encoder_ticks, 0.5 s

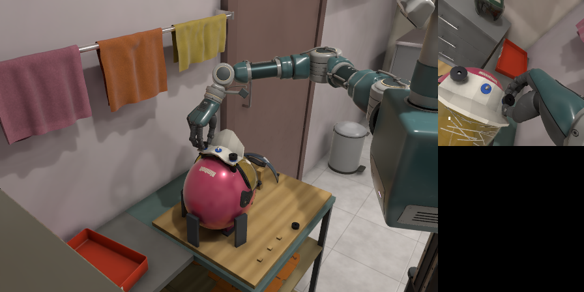R joints 87 71 -92 87 118 -59 -54, 543 -323 1083, 1 0 -100, 51 86 0, 20, tips 16 29 124, 23 63 126, 6 65 125, -10 42 57, -21 41 52. Torso joints 821. Base. Camera 308 642 1639, 17 -85 -50, -98 -19 0
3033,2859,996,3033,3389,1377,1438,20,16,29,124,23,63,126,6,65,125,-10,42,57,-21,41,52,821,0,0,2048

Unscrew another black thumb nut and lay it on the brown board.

3071,2623,946,2694,3493,913,740,5,14,32,123,23,61,125,6,61,124,-10,42,59,-21,41,53,814,0,0,2048
